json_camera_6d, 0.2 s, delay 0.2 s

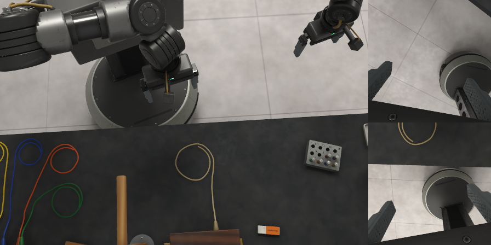R -32 -83 979, 7 36 93, -95 30 -5, 110. L 378 -222 1082, 0 29 96, -93 36 -10, 110. Base. Camera 1135, 0 -29 -96
{"right": {"position": [-0.032, -0.083, 0.979], "rotation": [0.301, 0.881, -0.366, -0.951, 0.304, -0.051], "gripper": 0.110}, "left": {"position": [0.378, -0.222, 1.082], "rotation": [0.370, 0.890, -0.267, -0.929, 0.355, -0.102], "gripper": 0.110}, "base": [0.000, 0.000, 0.000]}

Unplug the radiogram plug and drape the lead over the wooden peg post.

{"right": {"position": [-0.001, 0.015, 0.962], "rotation": [0.180, 0.840, -0.511, -0.971, 0.234, 0.043], "gripper": 0.110}, "left": {"position": [0.378, -0.221, 1.082], "rotation": [0.370, 0.890, -0.267, -0.929, 0.355, -0.102], "gripper": 0.110}, "base": [0.000, 0.000, 0.001]}
